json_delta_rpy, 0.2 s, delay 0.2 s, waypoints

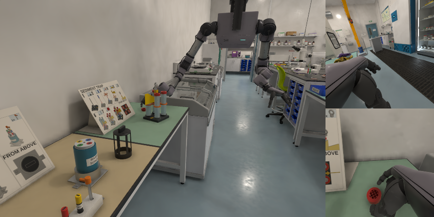R 320 -663 835, 54 -18 -82, -39 -92 -5, 34, tips 15 13 124, 23 80 126, 5 44 74, -11 40 66, -27 38 60. L 325 316 931, 44 12 -89, -16 -96 -21, 96, tips 15 12 123, 26 -105 124, 5 -106 125, -16 -106 122, -40 -102 103. Base. Camera 1740 -61 1284, -91 -29 -29, -30 95 0

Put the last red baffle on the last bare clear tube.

{"right": {"position": {"x": 8.5, "y": -2.8, "z": -13.9}, "rotation": {"roll": 0.0, "pitch": 0.0, "yaw": -0.1}, "grip": 0.31, "thumb": {"thumb_x": -0.4, "thumb_y": 2.4, "thumb_z": 0.0}, "index": {"index_x": -0.5, "index_y": -4.8, "index_z": 0.0}, "middle": {"middle_x": 0.0, "middle_y": 0.0, "middle_z": 0.1}, "ring": {"ring_x": -0.2, "ring_y": 0.1, "ring_z": -0.7}, "little": {"little_x": -0.1, "little_y": 0.1, "little_z": -0.8}}, "left": {"position": {"x": -0.3, "y": -0.3, "z": -0.2}, "rotation": {"roll": -0.1, "pitch": -0.4, "yaw": 0.0}}, "base": {"forward": 0.3, "left": 0.3, "turn_left": 0.0}}
